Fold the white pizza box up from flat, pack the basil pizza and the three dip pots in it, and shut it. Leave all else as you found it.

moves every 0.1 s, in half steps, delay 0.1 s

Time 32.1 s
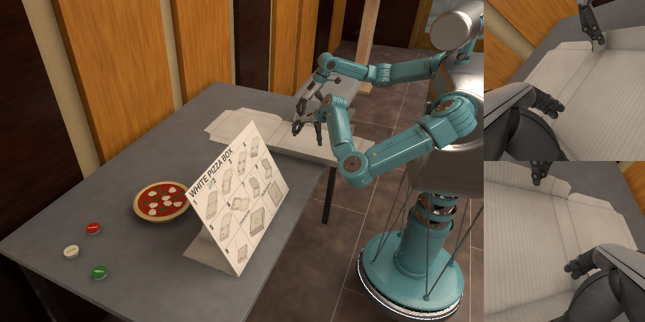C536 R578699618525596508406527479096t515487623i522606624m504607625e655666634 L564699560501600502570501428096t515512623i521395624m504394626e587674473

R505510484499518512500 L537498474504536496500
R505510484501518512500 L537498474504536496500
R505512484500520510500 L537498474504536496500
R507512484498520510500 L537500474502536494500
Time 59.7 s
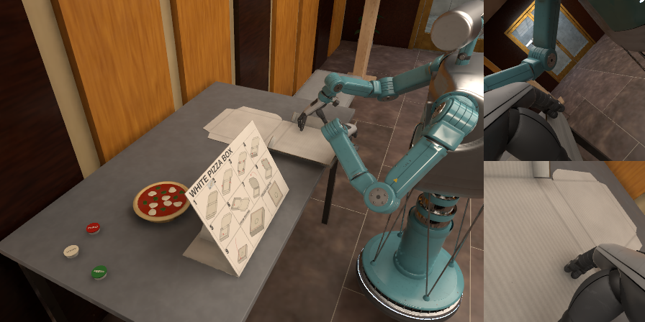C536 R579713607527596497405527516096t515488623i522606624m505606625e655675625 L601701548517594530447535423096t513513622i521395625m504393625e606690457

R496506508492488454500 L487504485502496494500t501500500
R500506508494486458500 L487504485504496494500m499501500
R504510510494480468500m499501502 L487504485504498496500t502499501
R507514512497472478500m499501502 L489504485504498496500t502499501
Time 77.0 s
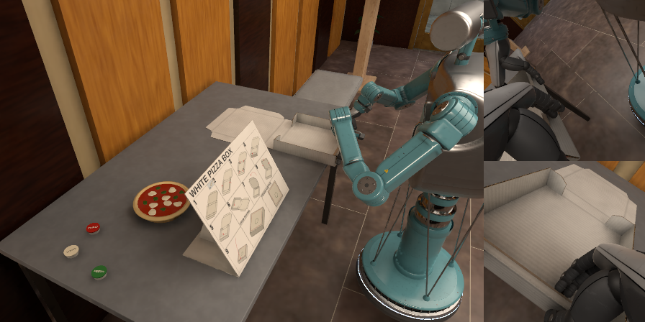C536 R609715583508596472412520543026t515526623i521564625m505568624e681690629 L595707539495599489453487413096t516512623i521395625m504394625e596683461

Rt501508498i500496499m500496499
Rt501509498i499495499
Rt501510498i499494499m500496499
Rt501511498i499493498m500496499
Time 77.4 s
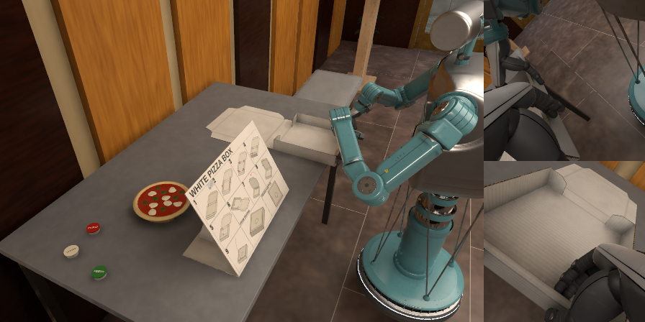C536 R609715583508596472412520543023t516527623i521563625m505566624e681690629 L595707539495599489453487413096t516512623i521395625m504394625e596683461

Rt501512497i500493498m500496499
Rt501514497i500492498m500496499
Rt501514496i500491497m500495499
Rt501515496
Rt501517496i499490497m500494499
Rt501518495i499490497m500494498
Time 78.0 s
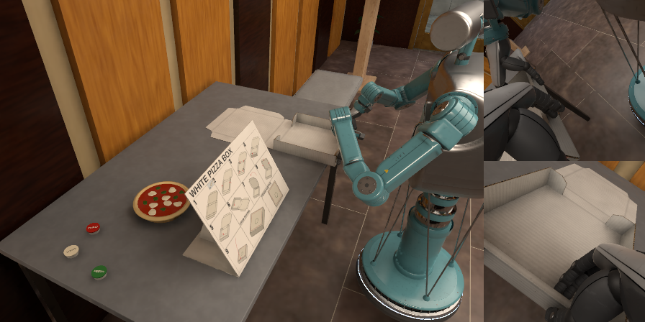C536 R609715583508596472412520543020t516528624i521561624m505565624e681690629 L595707539495599489453487413096t516512623i521395625m504394625e596683461

Rt501519494i500489496
Rt502521493i500488496m500493497
hold
Rt502522493i499487496m500492498
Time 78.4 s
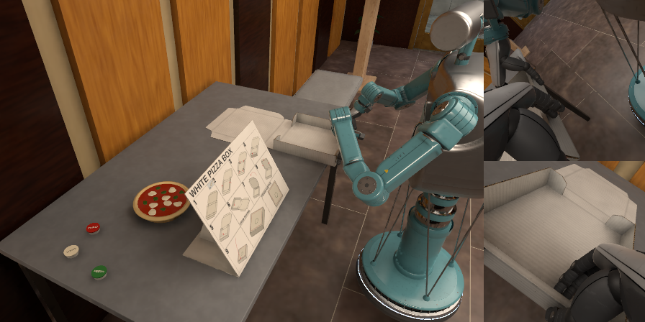C536 R609715583508596472412520543019t515529624i521561624m505564624e681690629 L595707539495599489453487413096t516512623i521395625m504394625e596683461

Rt502523492i499486495m500492497
Rt502524492
Rt502526491i499486495m500492497
Ri499485494
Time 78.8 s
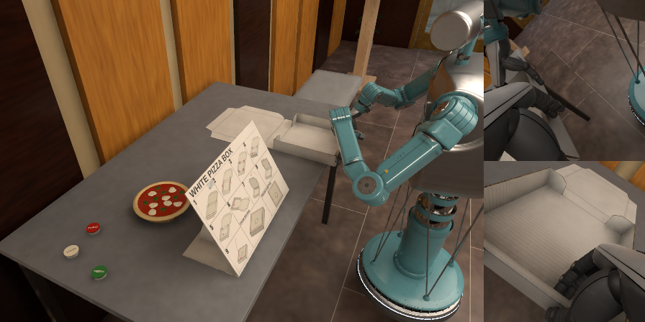C536 R609715583508596472412520543019t515529624i521560625m505564625e681690629 L595707539495599489453487413096t516512623i521395625m504394625e596683461

Rt502527490m500491497
Rt503528489i499484493m500491496
hold
hold
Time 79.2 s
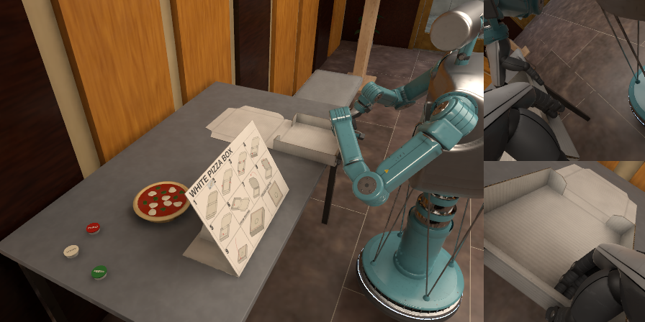C536 R609715583508596472412520543017t515529624i520560624m504563624e681690629 L595707539495599489453487413096t516512623i521395625m504394625e596683461

hold
hold
hold
hold
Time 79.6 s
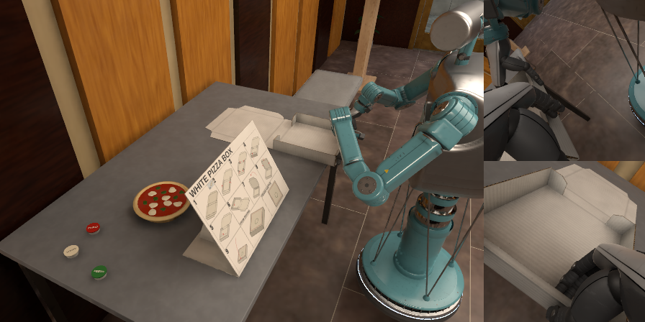C536 R609715583508596472412520543016t515530623i520560624m504563624e681690629 L595707539495599489453487413096t516512623i521395625m504394625e596683461

hold
hold
hold
hold
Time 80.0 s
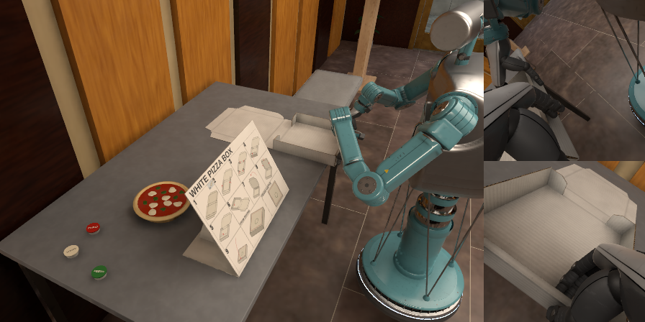C536 R609715583508596472412520543016t515530623i520560624m504563624e681690629 L595707539495599489453487413096t516512623i521395625m504394625e596683461

hold
hold
hold
hold
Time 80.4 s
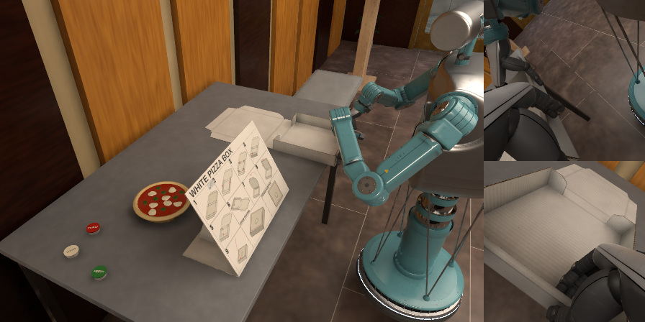C536 R609715583508596472412520543016t515530623i520560624m504563624e681690629 L595707539495599489453487413096t516512623i521395625m504394625e596683461

hold
hold
hold
hold
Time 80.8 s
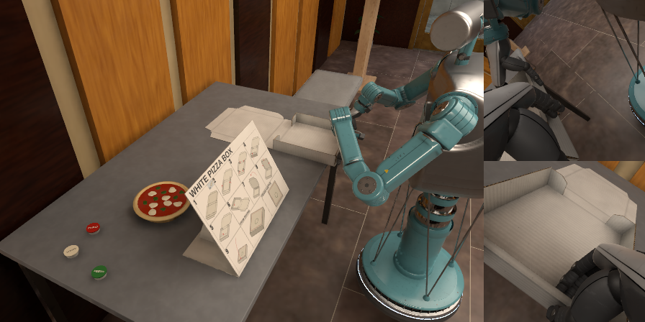C536 R609715583508596472412520543016t515531623i520559624m504563624e681690629 L595707539495599489453487413096t516512623i521395625m504394625e596683461

hold
Rt502526490i500484494
hold
hold
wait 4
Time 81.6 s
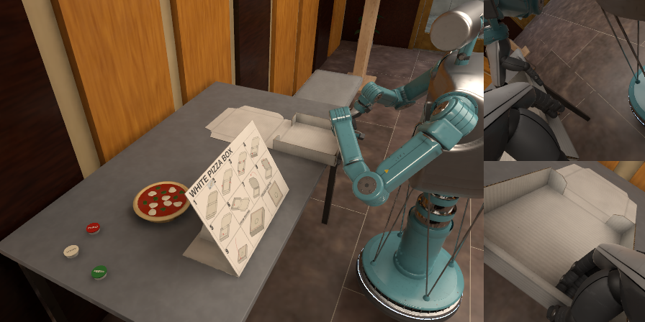C536 R609715583508596472412520543015t515531623i520559624m504562624e681690629 L595707539495599489453487413096t516512623i521395625m504394625e596683461

hold
hold
hold
hold
hold
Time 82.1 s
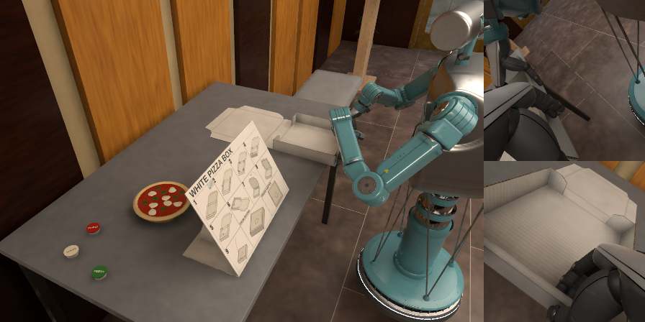C536 R609715583508596472412520543015t515531623i520559624m504562624e681690629 L595707539495599489453487413096t516512623i521395625m504394625e596683461

hold
hold
hold
hold
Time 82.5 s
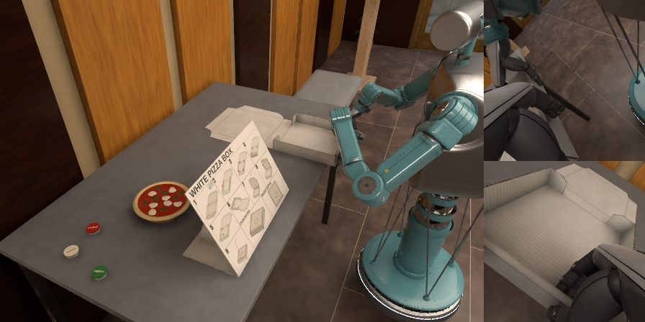C536 R609715583508596472412520543015t515531623i520559624m504562624e681690629 L595707539495599489453487413096t516512623i521395625m504394625e596683461

hold
hold
hold
hold
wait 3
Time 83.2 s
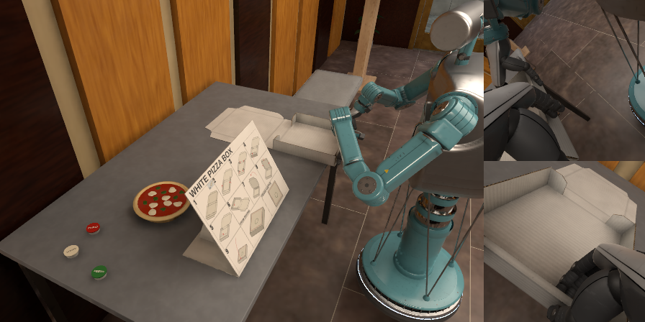C536 R609715583508596472412520543015t515531623i520559624m504562624e681690629 L595707539495599489453487413096t516512623i521395625m504394625e596683461

hold
hold
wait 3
Ri500483493m500493498
hold
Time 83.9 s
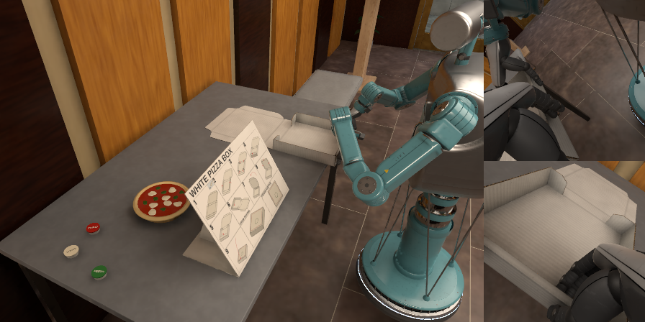C536 R609715583508596472412520543014t515531623i520559624m504562624e681690629 L595707539495599489453487413096t516512623i521395625m504394625e596683461

hold
hold
hold
hold
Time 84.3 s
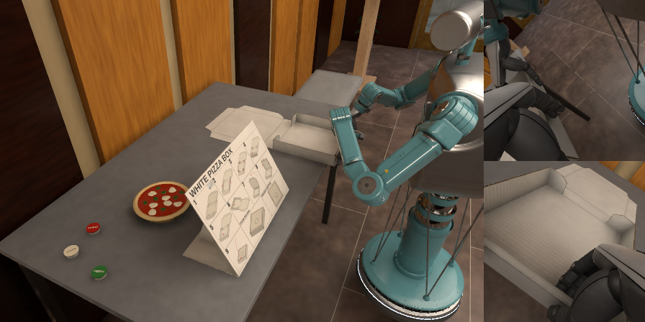C536 R609715583508596472412520543013t515531623i521558624m504561624e681690629 L595707539495599489453487413096t516512623i521395625m504394625e596683461

hold
hold
hold
hold
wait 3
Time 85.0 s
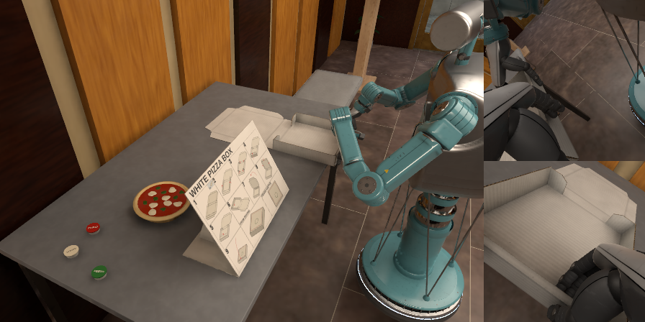C536 R609715583508596472412520543013t515532623i521558624m504561624e681690629 L595707539495599489453487413096t516512623i521395625m504394625e596683461

hold
hold
hold
hold
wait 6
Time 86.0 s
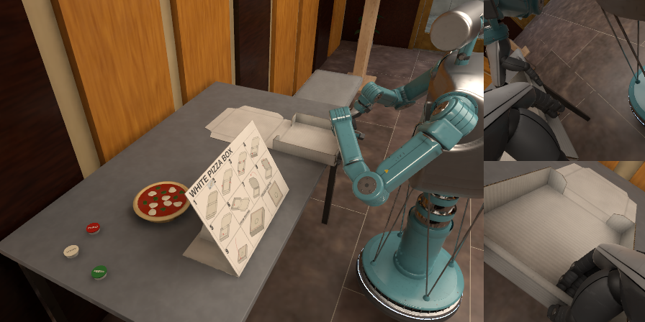C536 R609715583508596472412520543013t515532623i521558624m504561624e681690629 L595707539495599489453487413096t516512623i521395625m504394625e596683461

hold
hold
hold
hold
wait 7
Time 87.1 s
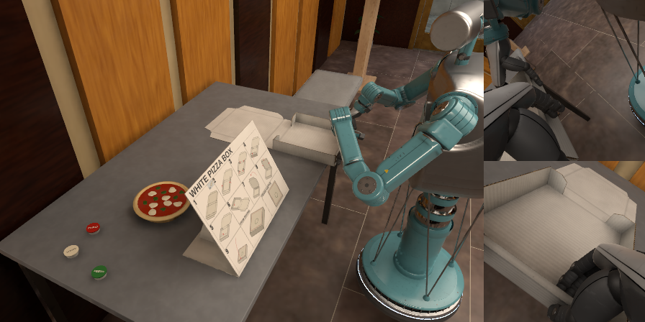C536 R609715583508596472412520543012t515532623i521558624m504561624e681690629 L595707539495599489453487413096t516512623i521395625m504394625e596683461

hold
hold
hold
hold
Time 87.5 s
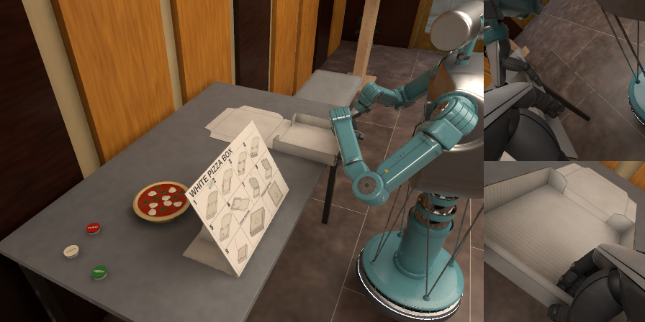C536 R609715583508596472412520543012t515533623i521558624m504560624e681690629 L595707539495599489453487413096t516512623i521395625m504394625e596683461

hold
hold
hold
hold
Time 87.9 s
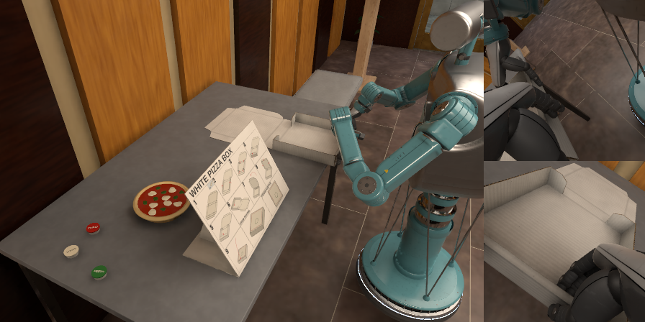C536 R609715583508596472412520543011t515533623i521558624m504560624e681690629 L595707539495599489453487413096t516512623i521395625m504394625e596683461

hold
Rt503523491m500495498
hold
Rt503525491i499481492m500492498
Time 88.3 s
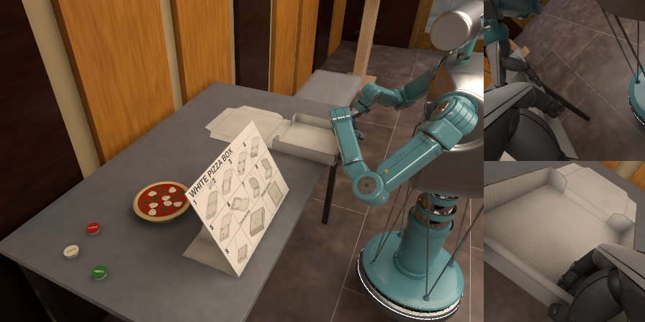C536 R609715583508596472412520543011t515533623i521558624m504560624e681690629 L595707539495599489453487413096t516512623i521395625m504394625e596683461

hold
hold
hold
hold
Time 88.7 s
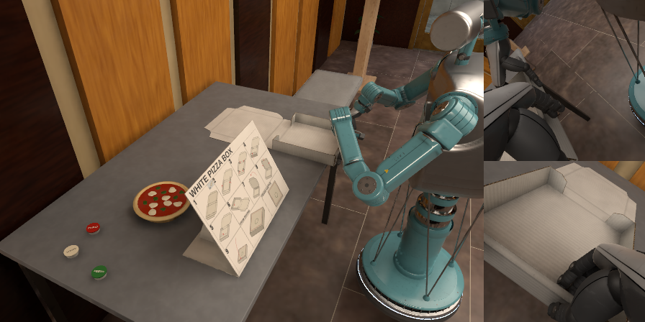C536 R609715583508596472412520543008t516535623i522557624m504558624e681690629 L595707539495599489453487413096t516512623i521395625m504394625e596683461

hold
hold
hold
hold
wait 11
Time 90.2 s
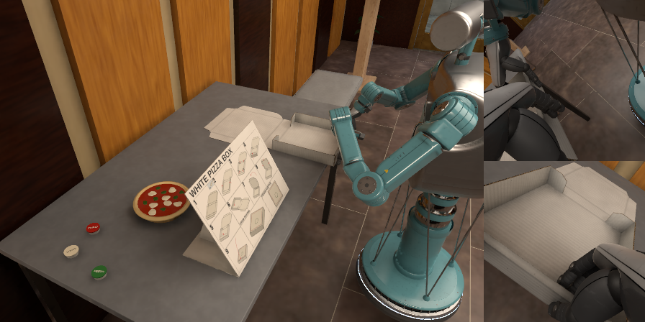C536 R609715583508596472412520543007t516535623i522556624m504558624e681690629 L595707539495599489453487413096t516512623i521395625m504394625e596683461

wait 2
Ri497482491
hold
Rt503525490i499479491m501492497
hold
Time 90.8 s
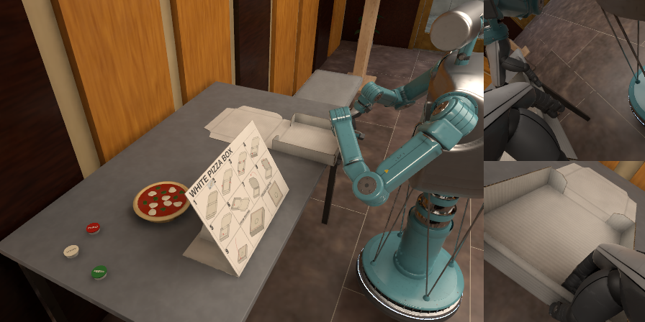C536 R609715583508596472412520543006t514536623i517556623m504557624e681690629 L595707539495599489453488413096t516512623i521395625m504394625e596683461

hold
hold
hold
Rt502523490i501482491m499495497
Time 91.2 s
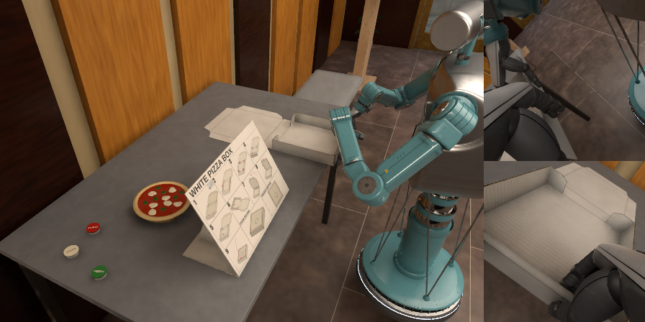C536 R609715583508596472412520543005t515536623i519554624m505556624e681690629 L595707539495599489453487413096t516512623i521395625m504394625e596683461

hold
Rt502525489i501481491
hold
Rm501495498
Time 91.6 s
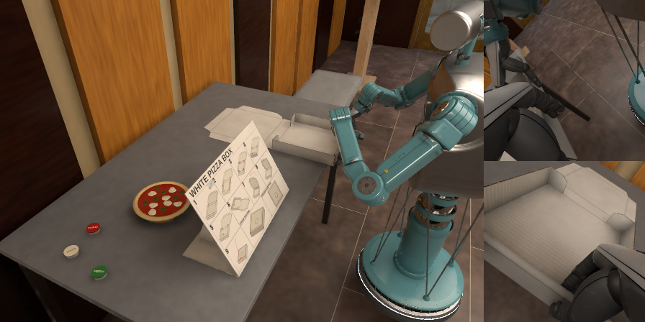C536 R609715583508596472412520543004t515536623i521554624m504556624e681690629 L595707539495599489453487413096t516512623i521395625m504394625e596683461

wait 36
Rt500525489m500496498
hold
hold
hold
hold
hold
hold
hold
hold
hold
hold
hold
hold
hold
hold
hold
hold
Ri497480490m500497499
hold
hold
hold
hold
hold
hold
hold
hold
hold
hold
hold
hold
hold
hold
hold
hold
hold
hold
hold
hold
hold
hold
hold
hold
hold
hold
Rt499525489i497479489
hold
hold
hold
